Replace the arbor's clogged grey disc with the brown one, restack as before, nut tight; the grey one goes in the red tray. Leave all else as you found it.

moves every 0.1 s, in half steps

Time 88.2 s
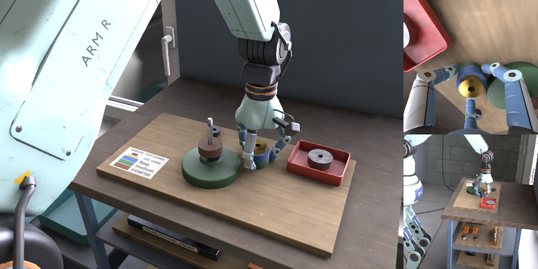C534 R527612399500600500400500496046t500469646i527516647m474515647e493490345

R496460499t500514496i483490493m517490493
R489436496t500513496
R478416496
R467410494m516491493
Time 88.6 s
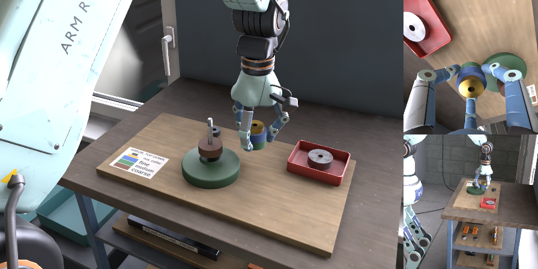C534 R523597398501600500400501496044t500470646i527515646m475515646e489483340

R455414491
R445422488
R438430486
R434446485
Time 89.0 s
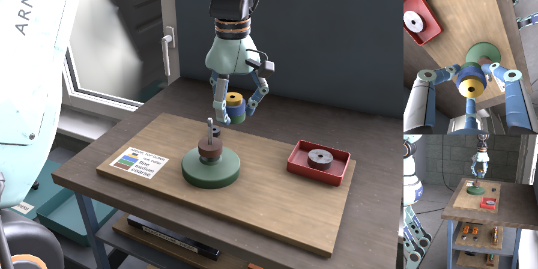C534 R511580396501600500400501496044t500470646i527515646m475515646e479472330

R433462487
R451486491
R472506495
R488510498i483492493
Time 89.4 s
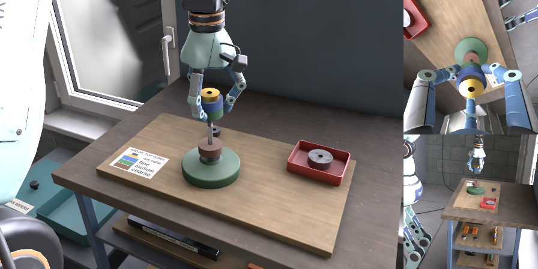C534 R502578393501600500400501496044t500470646i527515646m475515646e474468326

hold
hold
hold
R502502502
R504506503
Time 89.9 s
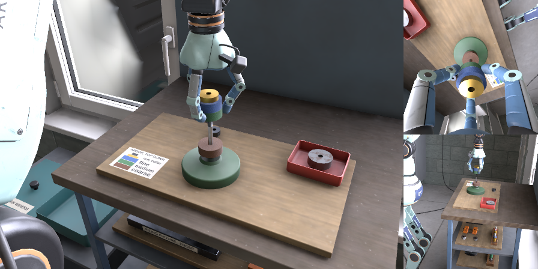C534 R502579394500600500400500496044t500470646i526516646m475515646e474469326

R502508502
R500508500
R500512500
R500512500
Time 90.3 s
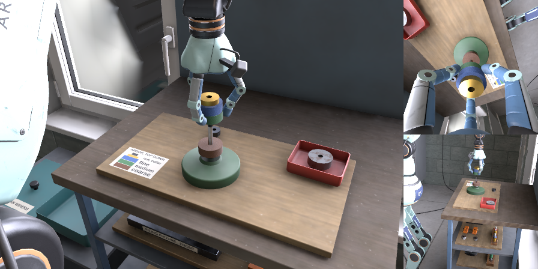C534 R502580394500600500400500496044t500470646i526516646m475515646e475469328

R500508500
hold
hold
hold
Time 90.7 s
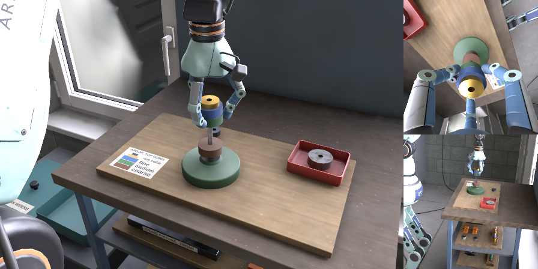C534 R502582394500600500400500496044t500470646i526516646m475515646e475470328

R500518500
R500536500
R500546500
R500546500
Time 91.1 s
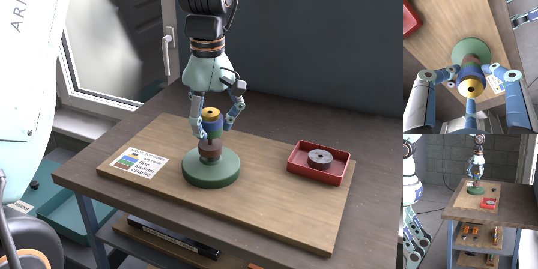C534 R502590394500600499400500496044t500470646i526516646m475515646e476472331

R500540500502500500500
R500530500t500510497i487494496m512493496
R500516500500502500500t500503499i495498499m504498499
Rt500499500i501500500m499500500
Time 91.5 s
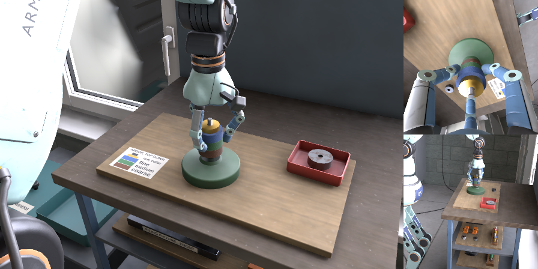C534 R502596394500600500400500497046t500469646i527516647m474515647e478474334

Rt500497500i503501500m498501500
Rt500495500i504502500m496502500
Rt500492500i507504500m492505500
Rt500494500i505503500m494504500
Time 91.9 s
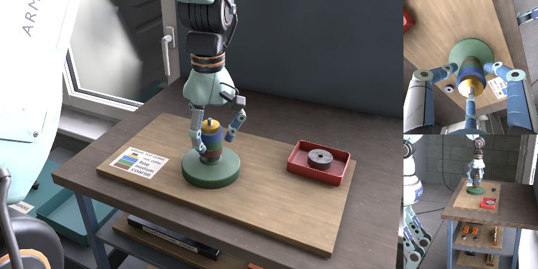C534 R502595394500600500400500497059t500462647i533519647m468519647e478474335

R500498500m496502500
R500476500500498500500i501500500
R500450500500492500500
R500430500500488500500
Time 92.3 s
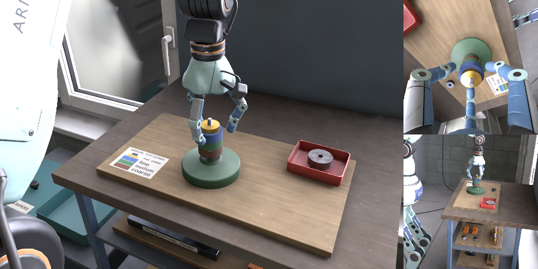C534 R502590394500600500400500494063t500461647i534520647m466520647e477472332

R500424502500484500500t500505500i496498500m504497500
R502436513500482500500t500503500i499499500m502499500
R503460529500484500500t500505499i493496498m507496498
R504490554500484500500t500505500i496498500m505497500
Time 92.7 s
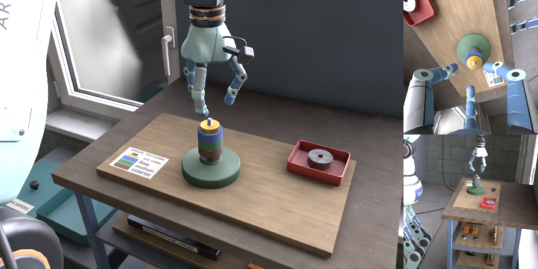C534 R502576398500600501402500480053t500465646i530517646m470517646e474469328

R506514574498482500500i496498500
R507534581500482500500t500504501i497498501m503498501
R507550581500482500500t500504500i496498500m503498500
R505562572500482500500t500503499i497498499m504498499
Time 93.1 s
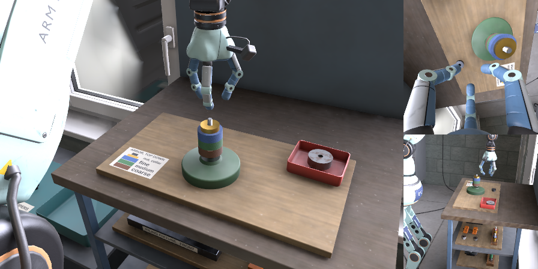C534 R503585416500600499406500467043t500471647i526515646m474514647e478480342

R504568562502484500500t500508497i490494496m511494496
R505574550502484500500t500502499i498499499m503499499
R503574537502484500500t500505499i494497499m506497498
R502562523502486500500t500496502i504502502m495503502
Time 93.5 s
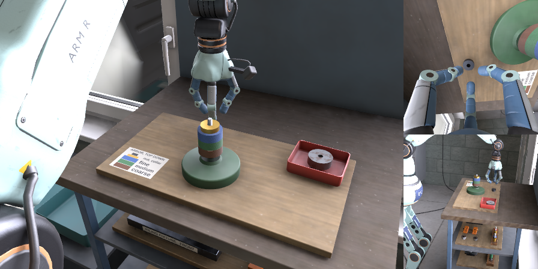C534 R504600426500600499410499456030t500476645i520512645m481511644e481493354

R500542510502490498500i504502502
R500522502502494498500
hold
hold
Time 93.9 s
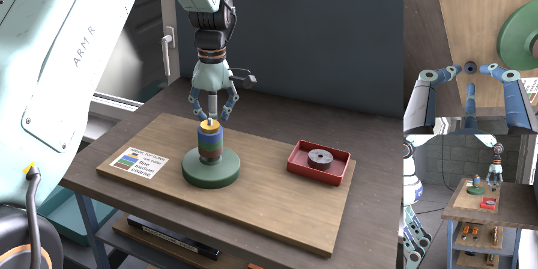C534 R504604426500600500412500452040t500472647i525514646m476514646e482496356

R500500500
R500502500
R500516500
R500530500t500505500i496498500m504498500
R500536500
